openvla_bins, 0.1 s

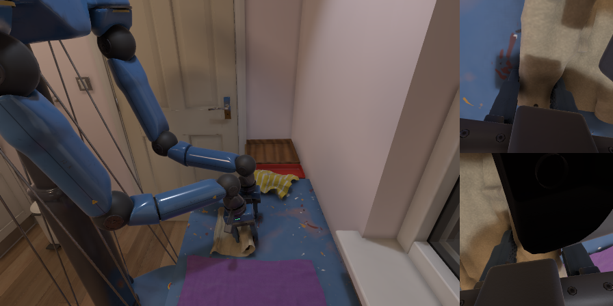R 58 289 832, 28 85 45, 96 -20 -22, 55. L 74 238 937, 9 87 48, -99 4 11, 41. Base. Camera 1504, -5 -87 -48

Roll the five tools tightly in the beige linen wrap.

128 128 128 128 128 128 124 128 128 128 128 128 128 85 128 128 128
